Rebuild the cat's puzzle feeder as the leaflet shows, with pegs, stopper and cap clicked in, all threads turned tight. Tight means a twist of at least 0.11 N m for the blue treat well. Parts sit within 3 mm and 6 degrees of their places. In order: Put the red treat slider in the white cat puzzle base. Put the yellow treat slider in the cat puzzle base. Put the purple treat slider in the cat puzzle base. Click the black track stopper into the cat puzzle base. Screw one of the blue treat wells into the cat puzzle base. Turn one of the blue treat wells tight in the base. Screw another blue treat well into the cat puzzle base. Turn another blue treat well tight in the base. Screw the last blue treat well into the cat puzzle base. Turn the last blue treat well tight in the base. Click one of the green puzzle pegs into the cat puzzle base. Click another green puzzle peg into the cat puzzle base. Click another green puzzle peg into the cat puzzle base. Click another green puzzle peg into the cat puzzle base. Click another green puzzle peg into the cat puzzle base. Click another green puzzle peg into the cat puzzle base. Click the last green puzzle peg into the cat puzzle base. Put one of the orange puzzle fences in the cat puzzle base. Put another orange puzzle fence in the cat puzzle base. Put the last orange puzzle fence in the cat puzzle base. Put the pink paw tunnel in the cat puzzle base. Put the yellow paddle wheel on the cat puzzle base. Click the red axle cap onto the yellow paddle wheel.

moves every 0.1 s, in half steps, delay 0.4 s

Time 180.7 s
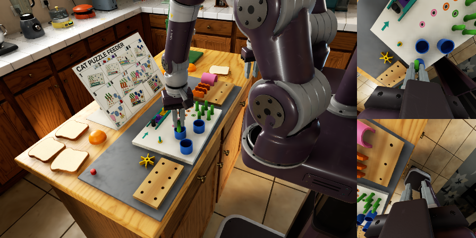C539 R572625479501600501598499519027e574499469 L493626403499600499598501520013e511506376

L532506597
L530516589
L522524566
L512528532
L505522509
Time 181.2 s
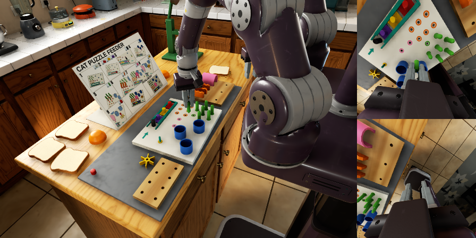C539 R572625479501600501598499519027e574499469 L502626431500600499598500520013e519513390

L502510499
hold
hold
hold
hold
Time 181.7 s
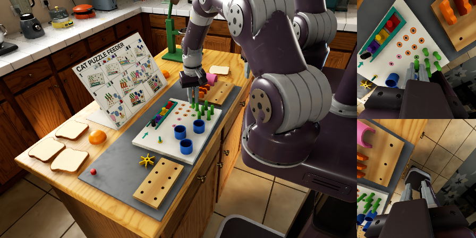C539 R572625479501600501598499519027e574499468 L506632443500600499598500520013e521523398

hold
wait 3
L501512496
L500526494
L501536496
L501538496
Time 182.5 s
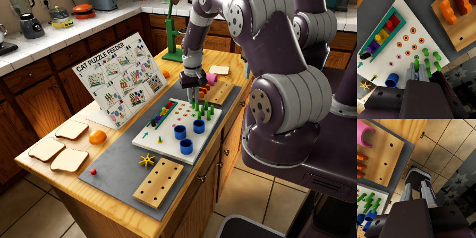C539 R572625479501600501598499519027e574499469 L506632443500600500598500520013e521523398

L501530496
L501522496
L501518498
L501522498
hold
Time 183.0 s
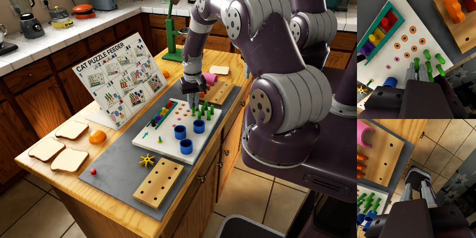C539 R572625479501600501598499519027e574499469 L506640442500600499598500520013e521528400

hold
L499504496
L501496496
hold
hold
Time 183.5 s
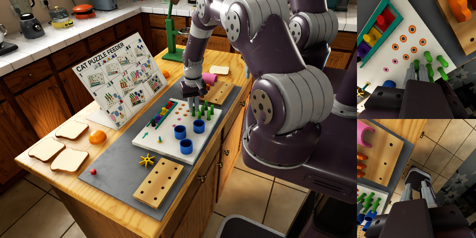C539 R572625479501600501598499519027e574499469 L506643442500600500598500520013e520531401

hold
L501496496501500502514
hold
L499496498500500500500
hold
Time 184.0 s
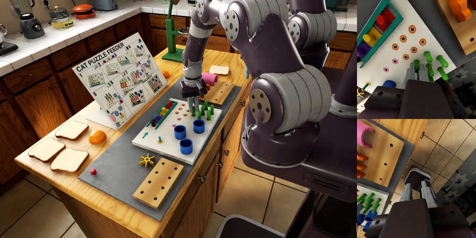C539 R572625479501600501598499519027e574499469 L506643442500600500598500520013e520530401

R499500498 L501496498
R489500497502494499500 L501484498
R470502499502486499500 L500470494
R443504497502476499500 L489452478
R418508498500464500497 L477442459
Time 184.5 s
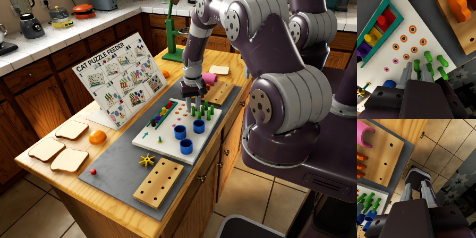C539 R572625479501600501598499519027e574499469 L506642442500600500598500520027e520530401

R399510500500456500500 L461458435
R391514498500454500500 L449480415
R389514499499452502500 L443492404
R391512498499452502500 L445494402
R391510498499452502500 L445494402
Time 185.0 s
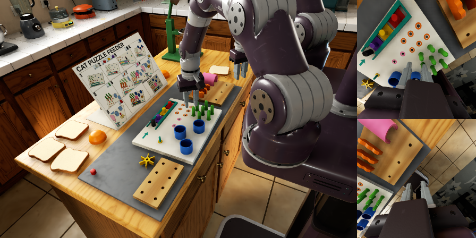C539 R557627480502600502592497539024e564500467 L503632437500600501598500520027e520522396

R393512499501454502497 L445492404
R404528500501458502497 L445494402
R421542501498466501500 L443494402
R454540501499480502500 L443494404
R484530501501492502500 L445494404
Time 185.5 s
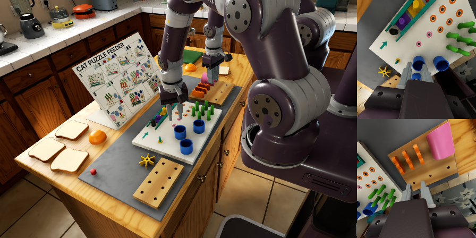C539 R527630482502600502566498575024e545507462 L487630412500600501598499520027e509513383

R499516498 L445494404
R501506498 L445494402
L447494408
L451494417
L464496438
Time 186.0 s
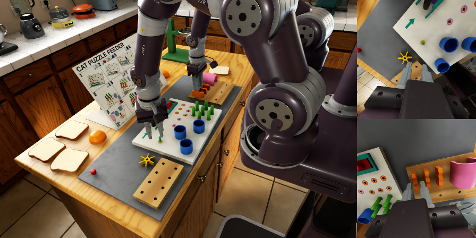C539 R513639483502600501549498587021e535518462 L471628388501600501598499520027e499509369

R502500499 L478496461
L490498482
hold
hold
hold
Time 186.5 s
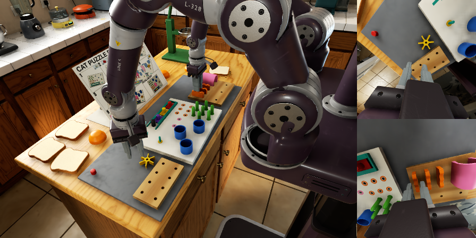C539 R513640482502600502549498587021e534519462 L459627368501600501598499520027e491509355

L501498498
hold
hold
R502498499
hold
hold
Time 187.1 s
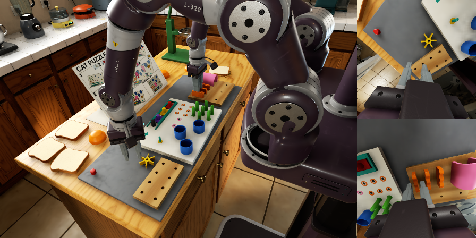C539 R513640482502600502549498587021e534519462 L458627367500600500598500520027e490509354

hold
R501506498499496502500
R501516496497494505500
R501524498
R502528499
R503524497
R501512498500500500500
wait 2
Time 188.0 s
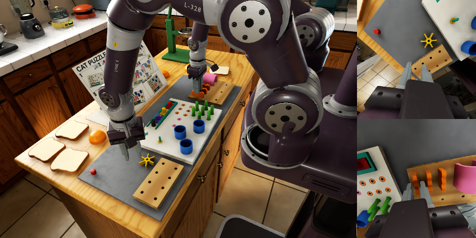C539 R512643482499600500547500588021e534522463 L458627367500600500598500520027e490509354

R502498499500500500479
hold
hold
hold
R502496499
